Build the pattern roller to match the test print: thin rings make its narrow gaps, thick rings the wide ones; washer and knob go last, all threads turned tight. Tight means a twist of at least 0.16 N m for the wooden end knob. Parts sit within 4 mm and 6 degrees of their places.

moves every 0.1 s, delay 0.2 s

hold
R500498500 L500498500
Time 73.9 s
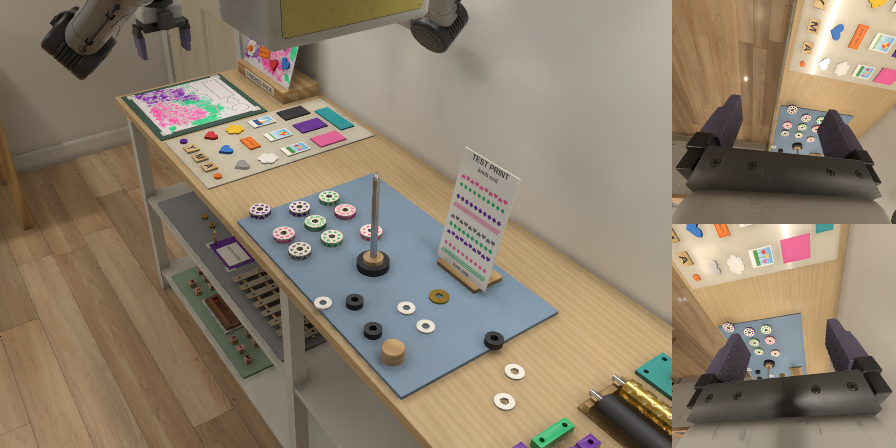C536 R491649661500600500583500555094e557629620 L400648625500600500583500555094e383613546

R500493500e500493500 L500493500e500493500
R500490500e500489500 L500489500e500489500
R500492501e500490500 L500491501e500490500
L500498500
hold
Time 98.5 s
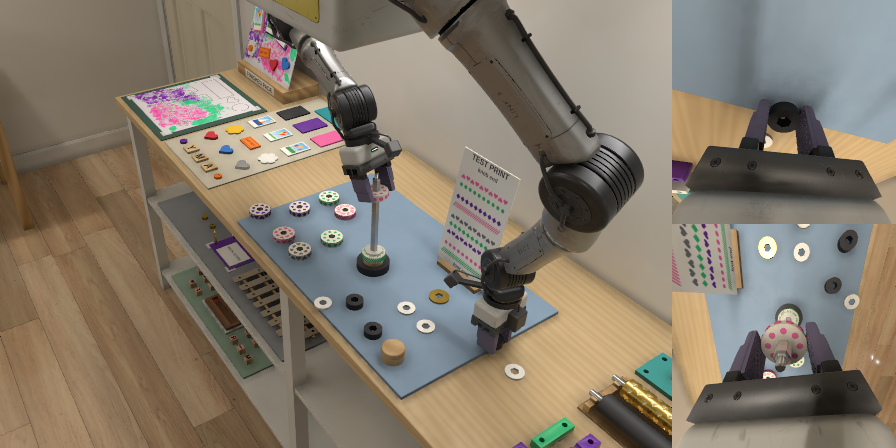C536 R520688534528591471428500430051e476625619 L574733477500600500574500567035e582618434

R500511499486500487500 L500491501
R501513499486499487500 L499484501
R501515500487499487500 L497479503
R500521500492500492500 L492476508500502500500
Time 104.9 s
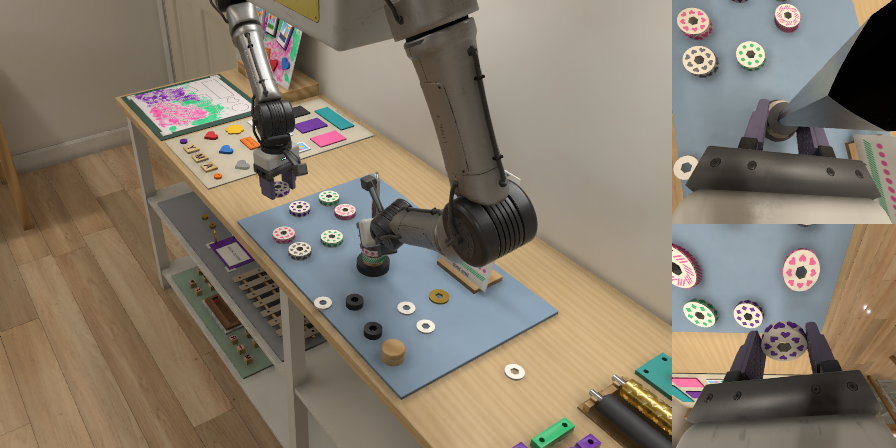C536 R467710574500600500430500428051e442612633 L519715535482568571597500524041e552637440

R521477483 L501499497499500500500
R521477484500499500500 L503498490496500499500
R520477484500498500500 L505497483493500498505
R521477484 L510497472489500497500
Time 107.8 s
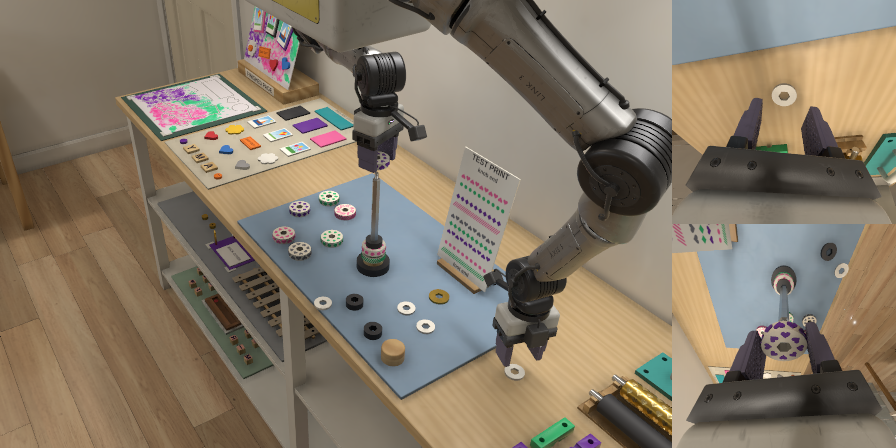C536 R519669534500600500437500422051e490626611 L581725460500600500597500524050e589605426

R500521500 L499524501
R500516499 L500522499500500500482
R500513500 L500516500
R500512500499499499500 L501509500
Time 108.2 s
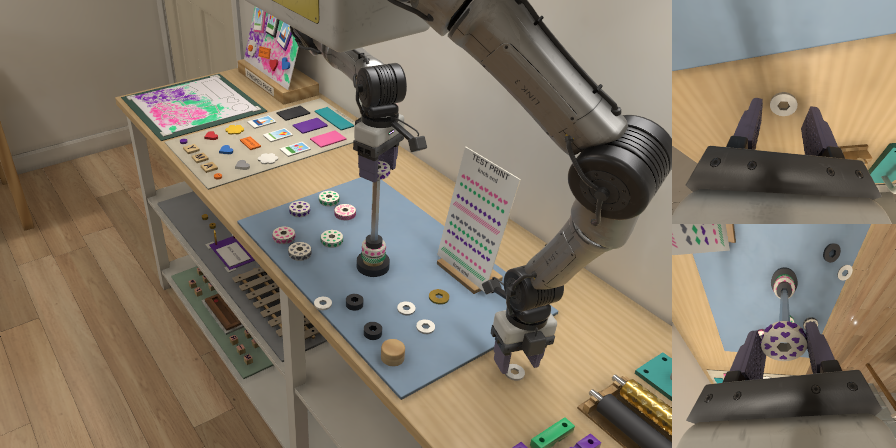C536 R520676534500600500437500422051e488627610 L581733460500600500597500524050e587611431

R500512500495500494500
R500513500491500488500
R500514500488500485500e470501513
R501514499488500485497e468501512
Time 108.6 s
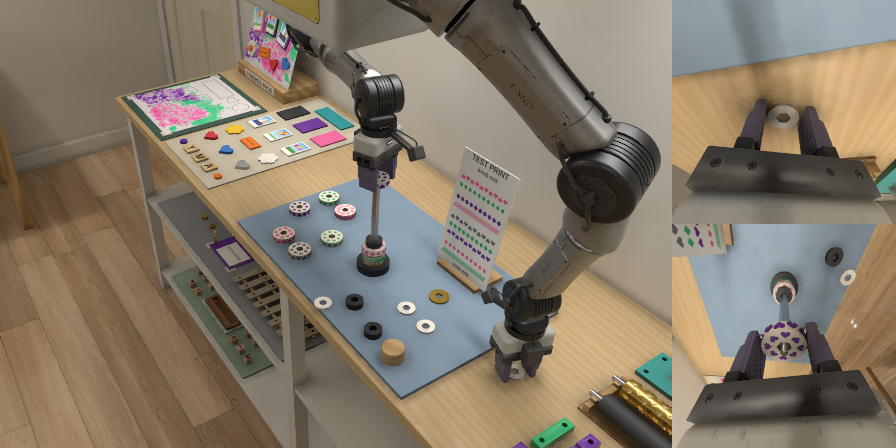C536 R520681534503600497438500422051e486628610 L581736460500600500597500524037e586613433

R501514499488500485500
R500513500488500485500 L500500500
R500510500488500485500
R501508500487500485500 L500499500
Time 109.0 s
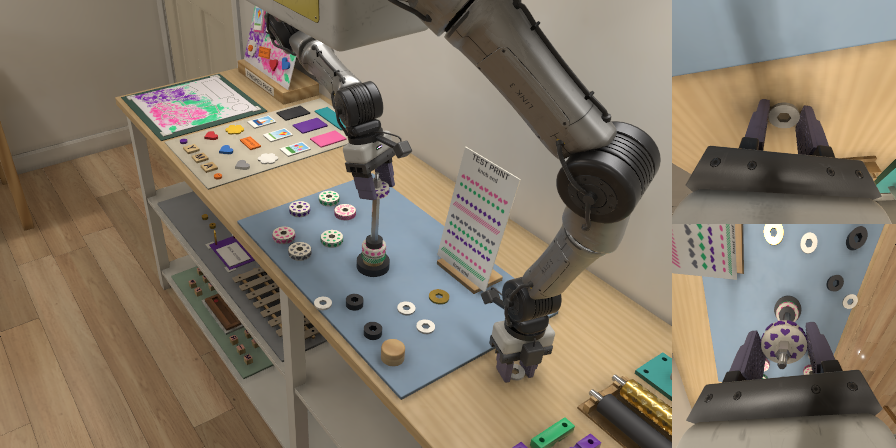C536 R520687534527594479437500422051e471628616 L581736460500600500597500524035e586613433

R501509499487500485500 L500493500
R501511500488500485500 L499486501
R501513499488499485500 L496478505500499500500
R500515500489499486500 L492473511
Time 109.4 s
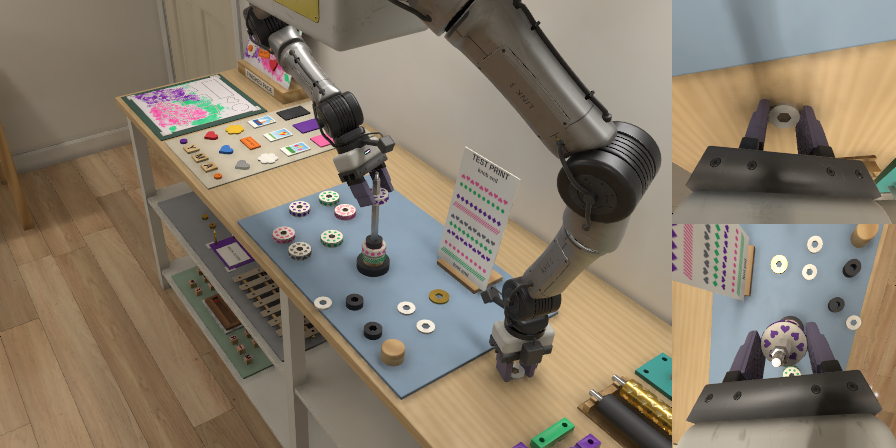C536 R520690534543583465437500422051e462628618 L581735461500600500597500524035e586612432

R500522500493500491500 L486472518500498500500
R500531500 L481473522500497500500
R501540500 L478474527500497500500
R500542500500500500510 L478474527500497500500
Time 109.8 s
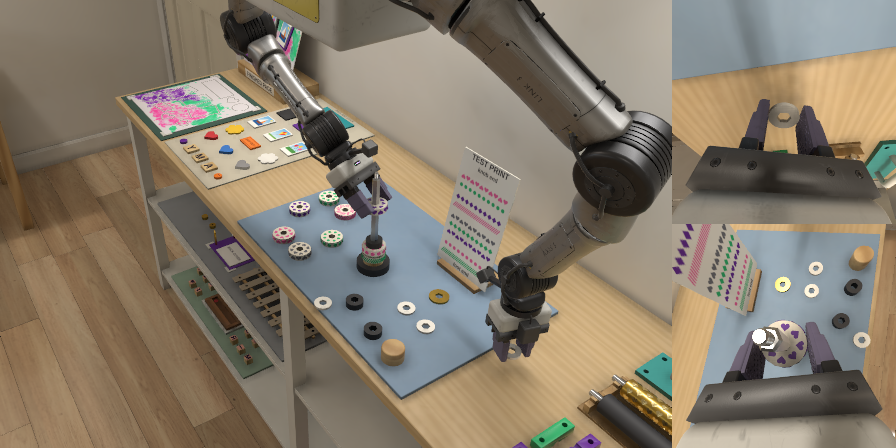C536 R520699534558567453437500422051e450631613 L576723466500600500596500527035e589606427

R500531500 L478475527500497500500
R500515500 L478475526500497500500
L478475527500497501500
L478475527500497501500
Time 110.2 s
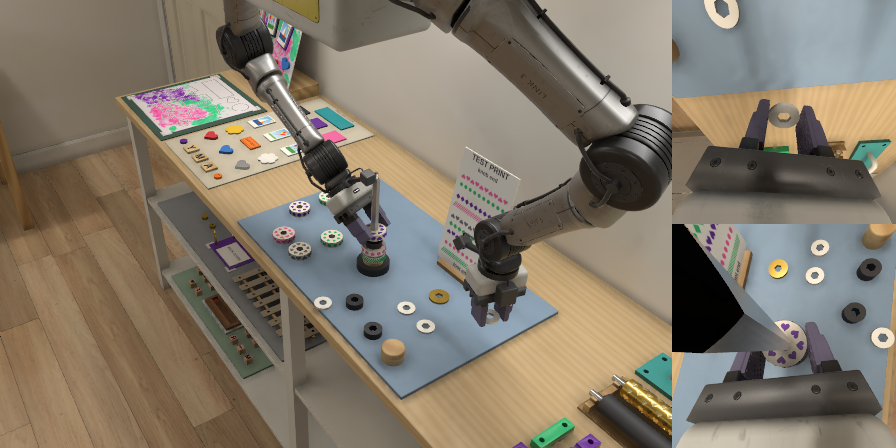C536 R520713533558567453437500422051e449635606 L568714476501600500595499530035e590605428

R499500501 L478475527500497500500
R497499502 L477474527500497500500
R492498506502500502500 L478474527500497500500e501507514
R487497511504500505500 L478475527500497500500
